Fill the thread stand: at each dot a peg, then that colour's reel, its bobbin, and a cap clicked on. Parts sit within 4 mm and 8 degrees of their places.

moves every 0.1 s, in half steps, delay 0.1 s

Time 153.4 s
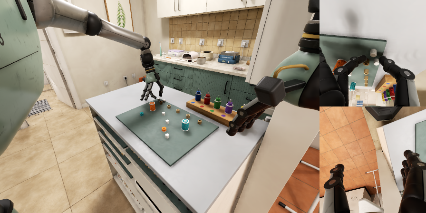C529 R548545290500600500456500590126t500425645i523574647m500574647r477574647e547447221 L492596454522594473575501566026t500523645i523397629m500479646r477398630e423493430

hold
hold
hold
L502496497
L505496496
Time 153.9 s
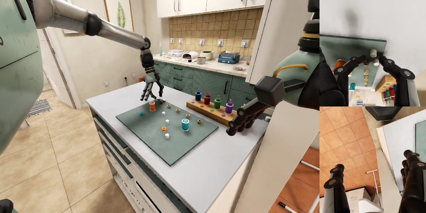C529 R548545290500600500456500590126t500425645i523574647m500574647r477574647e547447221 L492596454522594473575501566026t500523645i523397629m500479646r477398630e423493430

L505496496
hold
hold
L498506496
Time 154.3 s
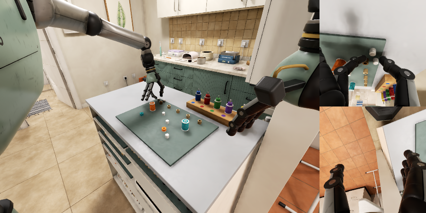C529 R548545290500600500456500590126t500425645i523574647m500574647r477574647e547447221 L493595453522594473575501566026t500523645i523397629m500479646r477398630e424493430

L498516496t500498500m500501500
L498518496t500495500m500505500
L498516496
L499508497t500495500m500505500
